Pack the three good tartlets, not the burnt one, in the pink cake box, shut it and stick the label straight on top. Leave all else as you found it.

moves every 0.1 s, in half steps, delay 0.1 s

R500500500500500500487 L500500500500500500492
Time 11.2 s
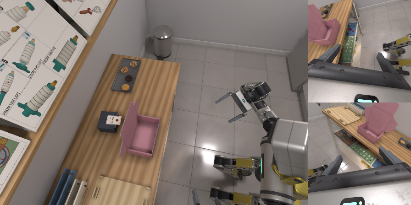C561 R583721356419549467446463576110e644753412 L551735260494559581587542475110e585750171

R485508484497496492500 L500498510499494494500
R461522463488490480483e467480498 L497496529499484484493
R446530449484488470500e433484490 L495494540500476480500
R443530445482488469488e417498481 L496492542500474478492
R445528443482486471500 L495492540502476477500
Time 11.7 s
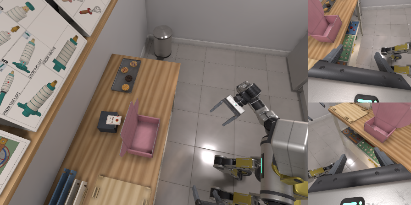C561 R573727346434559455435483574072e632751410 L550734267490561579595529490087e578749176

R445530443484486470500 L496494542502476477493
R460522459488490478500 L497494541500476478500
R485508483 L497494539500476478492
L497492539500474478500
L495494540500474478500
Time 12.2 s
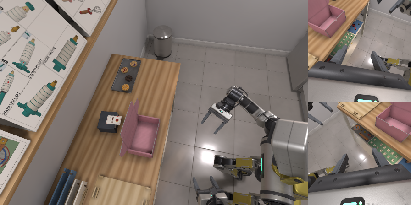C561 R564731338447564445428500569072e620752405 L549732279485563576599507513072e567746185

L497496529501482484500
L500498512
R500500498
L500500500500500500500
hold
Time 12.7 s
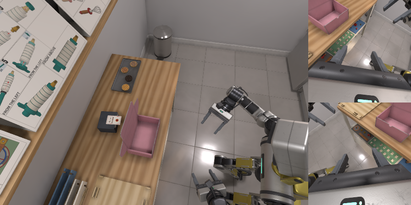C561 R564731338447564445428500569072e620752405 L549731282484564575598500521072e564745189

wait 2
Re502500500 Le503496495
R500502500e506498501 Le507492493
Re513494502 L500502500e509492492
Re515492503 Le510490490
Re517490503 Le512486488
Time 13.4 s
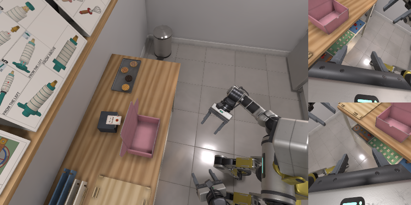C561 R564731338447564445428500569072e622751406 L549731283484564575598500521072e566743187

Re519488503 Le514482487
Re523486502 Le516480485
Re525484502 Le517478485
Re527482503 Le517476485
Re527482501 Le517474485
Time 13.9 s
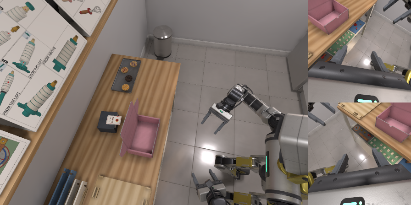C561 R564731338447564445428500569072e628747406 L549731283484564575598500521072e570737183

Re527480501 Le518472487
Re527478501 Le518472487
Re524480500 Le518472487
Re524480500 Le516472489
Re524478500 Le516472489
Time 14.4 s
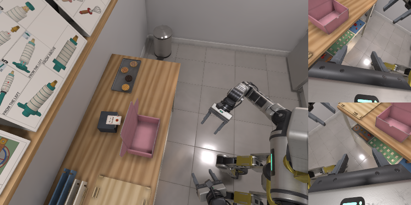C561 R564731338447564445428500569072e634742406 L549731283484564575598500521072e574731180

Re520480498 Le515474491
Re516482499 Le511478494
R500498500e514484499 Le507482495
Re510488498 L500498500e506486497
Le504490497
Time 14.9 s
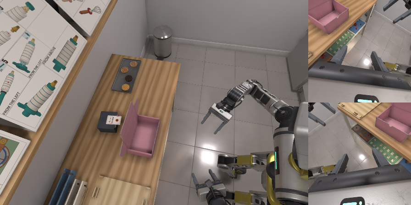C561 R564731338447564445428500569072e639737406 L549731283484564575598500521072e578724178

hold
hold
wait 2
B500500497
B500500489
B500500477
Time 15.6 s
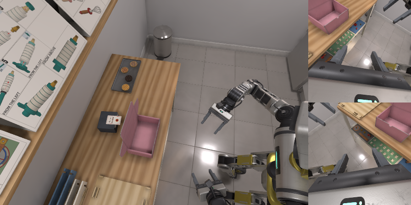C561 R565731338446564445428500570072e642736406 L549731283485564575598500520072e577723179

R502500502 B500500465
L500500502 B500500456
B500500447
R500500502 B500500439
B500500433
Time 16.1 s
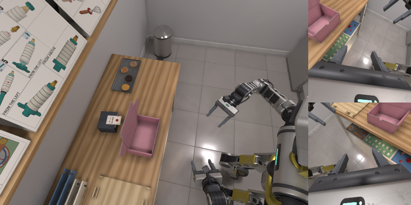C561 R575731352438564455441500581072e665736406 L550731300497564577600500504072e559723194

B500500428
B500500425
L500498502 B500500424
B500500425
L500500500 B500500427
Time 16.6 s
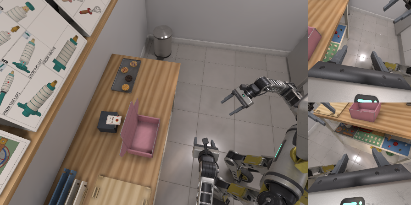C561 R595731369429564472463500593072e692736399 L558731325517564575598500478072e540723218

B500500431
B500500436
B500500444
B500500452
B500500461
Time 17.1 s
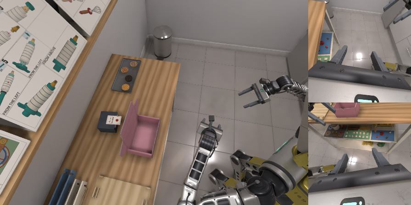C561 R619731380424564491488500599072e721736384 L571731348535564568589500454072e527723248

L498500498 B500500472
R498500498 B500500483
L498500498 B501500494
B508500500
B520500501
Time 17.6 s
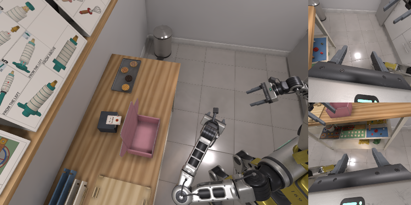C561 R627731383423564498498500600072e729736379 L577731355541564565584500446072e524723260

B533500500
B545500500
B553500500
B558500500
B561500500
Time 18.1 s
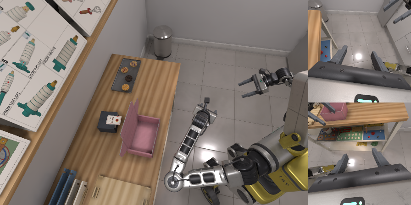C561 R616731403423564498498500600072e716736401 L566731374541564565584500446072e511723282

B560500500
L500500500 B556500499
B550500499
B541500500
B529500501
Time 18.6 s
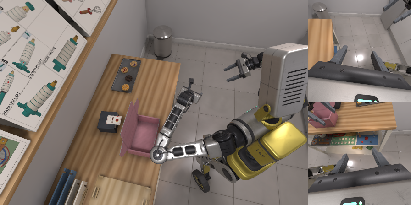C561 R601731430423564498498500600072e702736426 L551731402541564564584500446072e497723308

B516500500
R502498498500500500500 B506500501
B502500508
B505500518
B510500529
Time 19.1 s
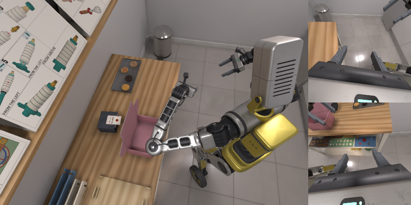C561 R597731435423564497497500600072e698736431 L547731406541564565585500447072e495723311

R496500501 B514500539
L498500500 B516501549
L498500498 B519501557
B521501563
B523501568
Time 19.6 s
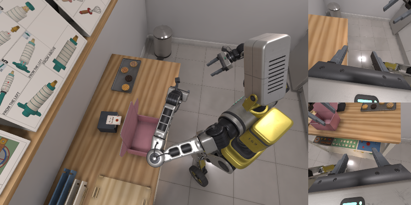C561 R573731436425564483478500598072e670736454 L530731398528564571593500464072e497723293

B524502573
R498500498500498500500 B525502576
B525502577
R500500500 B525502576
B524502574
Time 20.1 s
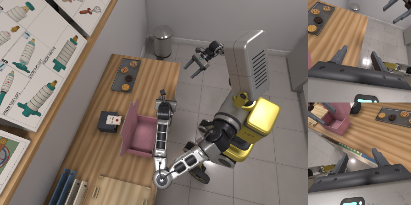C561 R541731430433564464453500588072e634736471 L509731383508564576599500489072e504723274

B523501571
B521501566
B519501560
B517501552
R502500502 B515501544
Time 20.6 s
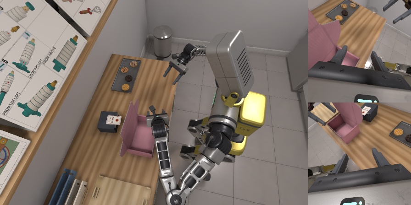C561 R510731414446564446430500571072e584736480 L492731360487564575598500518072e520723253

B512500535
B508500524
L502500502 B504500513
R502500502500502500500 L500500502
L500500502
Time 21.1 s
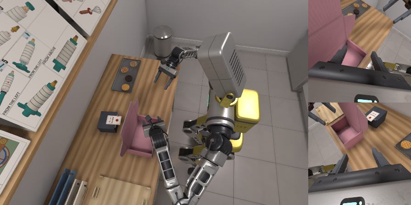C561 R500731407451564441423500564072e571736480 L488731351479564574596500527072e524723249

hold
hold
R467514533500514500500 L484494458500502500500
R433528567500530500500 L466490417500506500500
R423532579500534500500 L461488401500508500500
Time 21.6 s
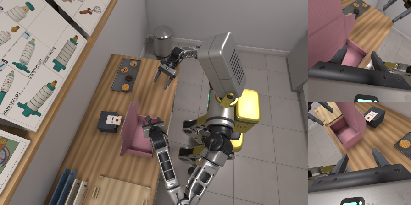C561 R497733411448564444427500568072e573736481 L487731348480564574596500527072e527721246

R423534579500534500500 L462488403500506500500
R423534579500534500500 L462486403500506500500
R425532579500536500500 L462486403500508500500
R425532579502536502500 L462488403500508500500
R424532581502536502500 L462490403500506500500
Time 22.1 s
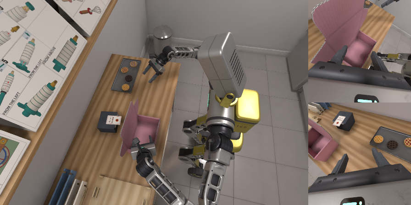C561 R476742432433564463452501588072e572738479 L476727321485564575598500520072e541708237

R424532581500534500500 L462490403498506500500
R426532581500534500500 L457490408498508500490
R425532579500536502500 L440496428500514500500
R427532579502536502500 L420504454500520500488
R431530576502534500500 L413510490498524500500
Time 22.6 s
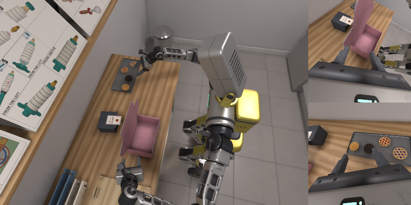C561 R456751454425564487483501599072e563741474 L463724295491564577599500512062e535714240

R434528573500532500500 L415512516496526501500
R436528571500530502500 L442508519496520499500
R436528571502530502500 L476502511
R449520556500526500500 L494500503
R466512537500518500500
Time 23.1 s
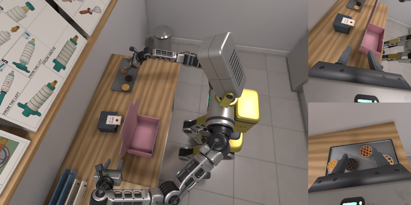C561 R437759475424565510513500599072e549740467 L446726295505564577600499493050e511716259

R482506522502510502500
R491502508
R498500500
hold
hold
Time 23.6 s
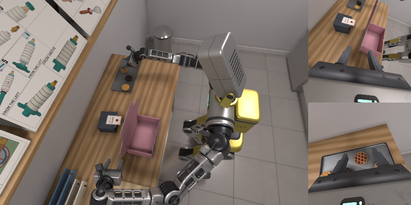C561 R432761480425564516521500598072e544739464 L446726295505564576600500494050e511716259

R494520499
R483548497
R479560496
R483554497
R490544500
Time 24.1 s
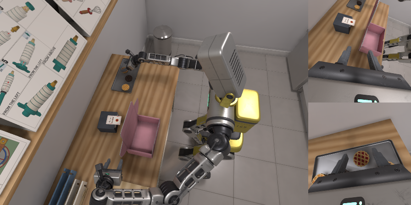C561 R429773480425564516521500598072e541740459 L446726295505565576600500494050e511716259

R496538499
R500526498
hold
hold
R500498500500500500497
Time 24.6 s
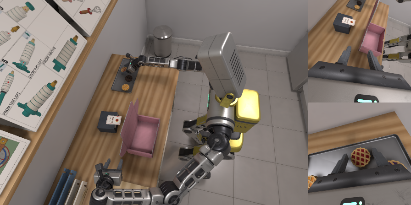C561 R428778480425564516521500598072e540741457 L446726295505565576600500494050e511716259

R500500502500500500496
hold
R500500500500502500497
hold
R500500498500500500497
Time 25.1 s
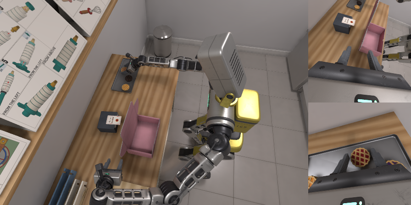C561 R428778480425564517522500598065e540741457 L446726295505565576600500494050e511716259

hold
R500500500500500500497
hold
R500500502500500500497
hold
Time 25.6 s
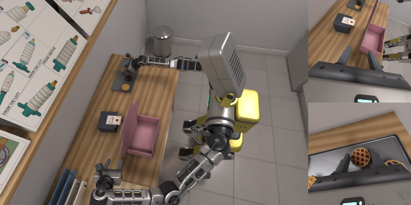C561 R428778480425564517522500598057e540741457 L446726295505565576600500494050e511716259

hold
R500500500500500500497
hold
R500500500500500500496
R500500500500500500509
hold
R500500500500500500497
R500500500500500500509
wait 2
R500464498
R503432493500498500500
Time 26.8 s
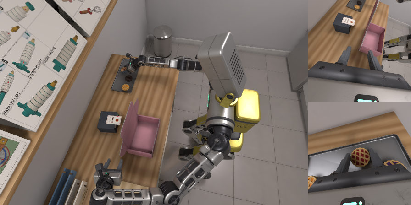C561 R428778480425564517522500598056e541741458 L446726295505565576600500494050e511716259

R517434472500490500500
R533454449500480500500
R548470428498472498500e547524524
R557480412498468498500
R560486406500466500500
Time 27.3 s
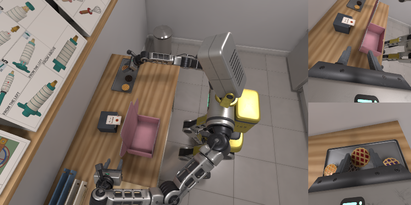C561 R435764469424564507509500600056e548742464 L446726295505564576600500494050e511716259

R562486407500466500500
R564486407498466498500
R562484405498466498500
R562484405500464500500
R564486405500464500500
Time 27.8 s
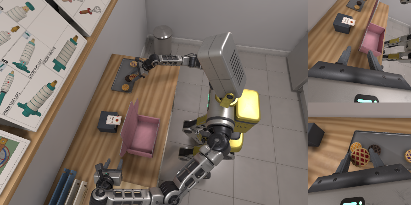C561 R454759441426564480474500597056e562746470 L446726295505564576600500494050e511716259

R564486407498466498500
R564486407498466498500
R564484407500466500500
R564484407500466500500
R564486405500464500500
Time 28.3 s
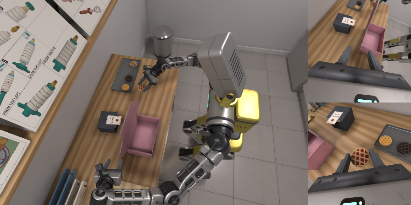C561 R472754415436564458445499584056e565747471 L446726295505564576600500494050e511716259

R559486404498464498500
R548486399498466498500
R536490396500468500500
R517494393500472500500
R500496392500474500500
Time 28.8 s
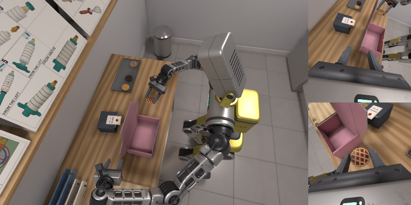C561 R484751391451564441423500564056e559749466 L446726295505565576600500494050e511716259

R488498392500476500500
R480498394500478500500
R477500397500478500500
R477500397498478500500
R477500397498480500500
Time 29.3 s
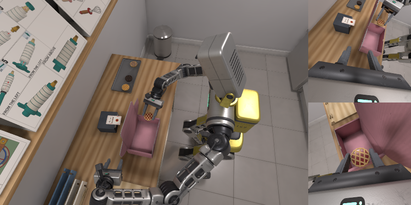C561 R481751358468565431409500542056e537748443 L446726295505565576600500494050e511716259

R475500397500480502500
R475502401500480502500e462482414
R479502408498482500500
R483500432498486500500
R488498459498492500500
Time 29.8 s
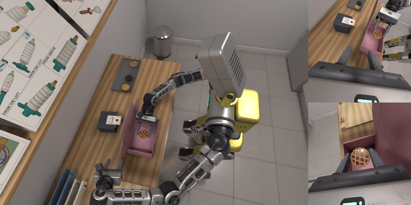C561 R475751332481565426403500525056e528744425 L446726295505565576600500494050e511716259

R495500483
R497500496500500500500
hold
hold
R492536491
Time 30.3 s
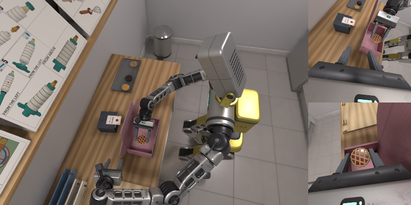C561 R474751327483564425402500522056e526742420 L446726295505565576600500494050e511716259

R487574482
R489582486
R495574495
R498564498
R500556500
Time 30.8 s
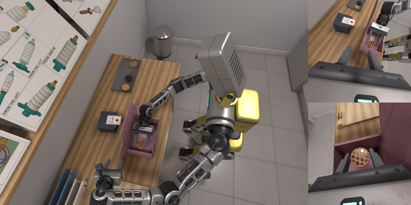C561 R471768324484564425402500522056e529747417 L446726295505565576600500494050e511716259

R502544500
R500532502500500500516
R500518500
hold
hold
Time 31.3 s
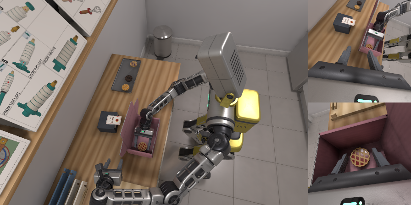C561 R471778324484564425402500522072e532750416 L446726295505565576600500494050e511716259

hold
hold
R502456502
R507412505e484480511
R510398508500502500500
R512406518502504500500
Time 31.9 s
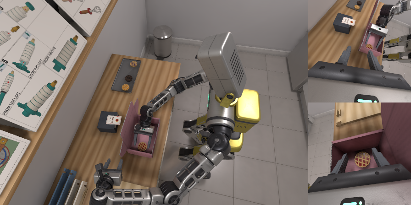C561 R473763325483564425403500522072e529746418 L446726295505564576600500494050e511716259

R517432548504510497500
R521460578506518497500
R521480594508524497500
R523494600507524495500e530516572
R523500602507524495500
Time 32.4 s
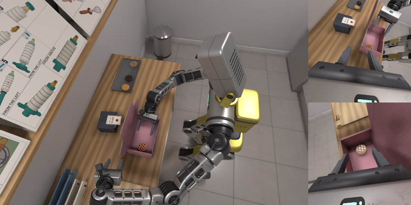C561 R478752346472569433408501539072e532746435 L446726295505564576600500494050e511716259

R523500602507524495500
R523498602507524495500
R523500603507524495500
R521500604507524495500
R519500604507526495500
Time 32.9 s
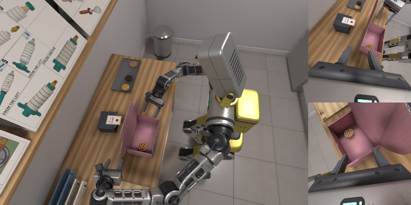C561 R485751374461574445420501560072e543746455 L446726295505564576600500494050e511716259

R511500604508526497500
R501502606508526497500
R489504606505528495500e547490546
R481506603501528496500
R470508601502526498500
